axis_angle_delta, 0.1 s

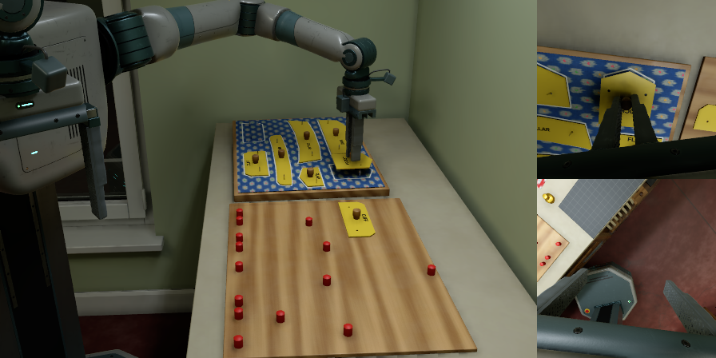R 433 -302 331, 0 0 -100, -38 -93 0, 128. L 431 649 68, 0 1 -100, 75 -66 -1, 16. Base. Camera 982 -707 677, -46 78 -42, 86 50 -2

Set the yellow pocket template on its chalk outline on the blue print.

right position: 0.0 0.0 0.0; rotation: 1.00 0.01 -0.05 0.1
left position: 0.0 -0.1 -0.1; rotation: -0.94 -0.34 -0.04 0.3; gripper: 0.0
base: 0.0 0.0 0.0
